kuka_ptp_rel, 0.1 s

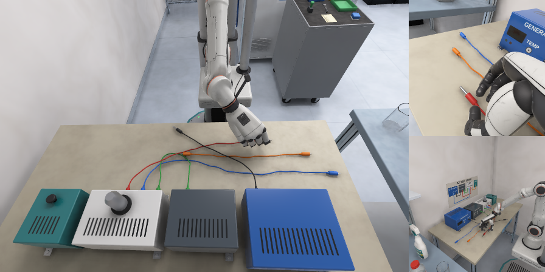R joints 1 -1 135 50 47 -85, 466 164 881, -21 32 -93, 85 53 -1, 10, tips 24 45 155, 25 90 157, 9 62 105, -14 57 94, -30 55 84. Torso joints 427. Base. Camera 955 -2 1564, -58 -7 -81, -3 100 -6

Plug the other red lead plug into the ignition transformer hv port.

PTP_REL {A1 -1.76, A2 -1.63, A3 1.37, A4 1.02, A5 -4.72, A6 5.10}
GRIP(11.9)
